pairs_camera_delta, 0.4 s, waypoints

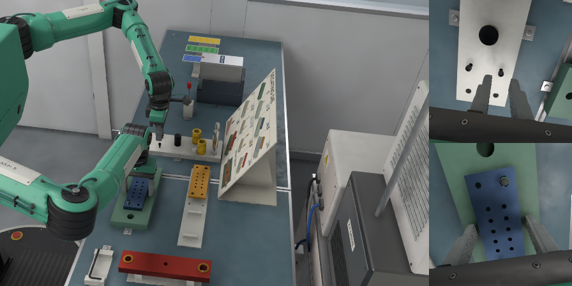R -239 146 1417, -7 79 61, -99 -11 3, 70. L -190 -30 1578, -7 77 64, -9 63 -77, 25. Base. Camera 1070, 7 -77 -63

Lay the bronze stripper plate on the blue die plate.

R: position x=+15 y=-28 z=-16 rotation rx=+0.3 ry=+0.3 rz=-0.4 | L: position x=+0 y=+0 z=+0 rotation rx=+0.1 ry=+0.0 rz=+0.0 | base forward=+0 left=+0 turn_left=+0.0
